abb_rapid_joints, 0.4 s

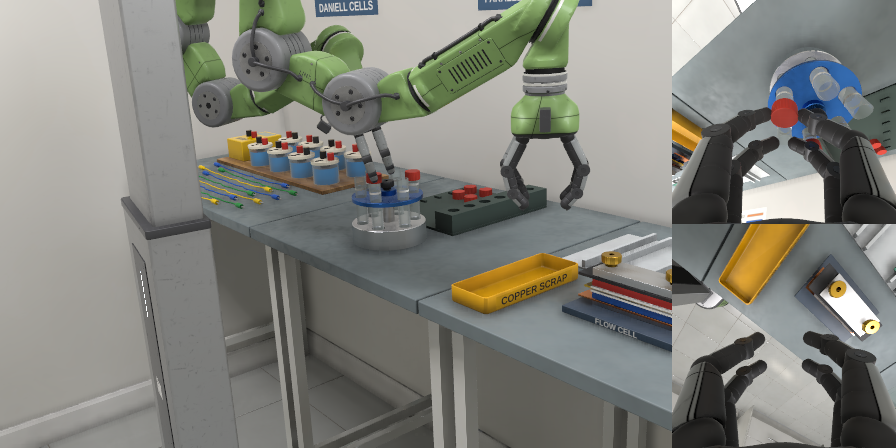R joints 52 -9 62 64 105 164 91, 337 -527 206, 0 0 -100, 79 -61 0, 42, tips 19 -28 146, 18 29 146, -18 29 147, -18 -29 147. L joints -51 -39 59 95 127 127 71, 315 -43 163, 24 -10 -97, 37 93 0, 26, tips 18 21 146, 18 -21 146, -18 -13 144, -18 13 144. Torso joints 847. Base. Camera -345 -1391 508, 36 89 -29, 91 -40 -8
T_ROB_R: MoveAbsJ [51.9,-8.7,62.2,64.5,105.4,164.2,91.0], vmax, fine, tool0;
T_ROB_R: g_MoveTo 41.9;
T_ROB_R: Set_thumb [18.9,-28.4,146.2];
T_ROB_R: Set_index [18.4,29.5,146.4];
T_ROB_R: Set_middle [-18.4,29.4,146.8];
T_ROB_R: Set_ring [-18.4,-29.3,146.6];
T_ROB_L: MoveAbsJ [-51.2,-39.4,59.5,95.2,127.1,127.4,71.5], vmax, fine, tool0;
T_ROB_L: g_MoveTo 26.0;
T_ROB_L: Set_thumb [18.3,21.2,146.1];
T_ROB_L: Set_index [18.4,-20.8,146.4];
T_ROB_L: Set_middle [-18.4,-12.7,143.9];
T_ROB_L: Set_ring [-18.4,12.9,143.8];
Set_torso [847.5];
Set_base [0.0,0.0,0.0];

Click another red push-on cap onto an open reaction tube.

T_ROB_R: MoveAbsJ [51.9,-8.6,62.0,64.5,105.5,164.1,91.1], vmax, fine, tool0;
T_ROB_R: g_MoveTo 42.2;
T_ROB_R: Set_thumb [18.9,-27.7,146.1];
T_ROB_R: Set_index [18.4,29.5,146.6];
T_ROB_R: Set_middle [-18.4,29.7,147.0];
T_ROB_R: Set_ring [-18.4,-29.0,146.5];
T_ROB_L: MoveAbsJ [-53.0,-40.6,54.9,100.2,129.0,120.2,77.3], vmax, fine, tool0;
T_ROB_L: g_MoveTo 10.6;
T_ROB_L: Set_thumb [18.3,14.4,144.4];
T_ROB_L: Set_index [18.4,-11.3,144.1];
T_ROB_L: Set_middle [-18.4,-13.2,144.2];
T_ROB_L: Set_ring [-18.4,13.4,144.2];
Set_base [0.1,-0.2,0.0];
